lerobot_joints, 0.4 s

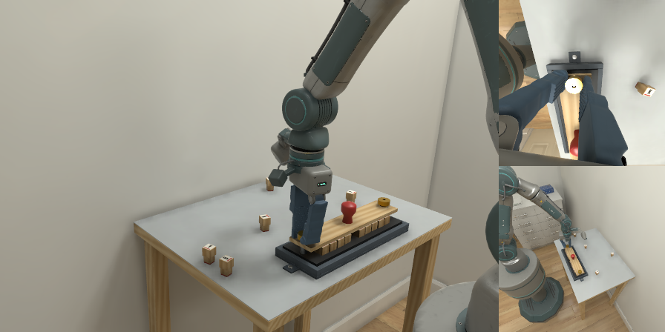R joints 6 19 128 0 32 109, 437 -45 62, 0 0 -100, 90 -43 0, 25. Torso joints 109. Camera -35 643 494, 63 -70 -34, -74 -67 2
{"j1.pos": 6.4, "j2.pos": 19.4, "j3.pos": 128.0, "j4.pos": 0.5, "j5.pos": 32.3, "j6.pos": 108.7, "grip.pos": 28, "t1.pos": 109.4}

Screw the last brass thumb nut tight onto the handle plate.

{"j1.pos": 7.6, "j2.pos": 19.0, "j3.pos": 128.9, "j4.pos": 0.1, "j5.pos": 32.0, "j6.pos": 152.6, "grip.pos": 0, "t1.pos": 109.4}
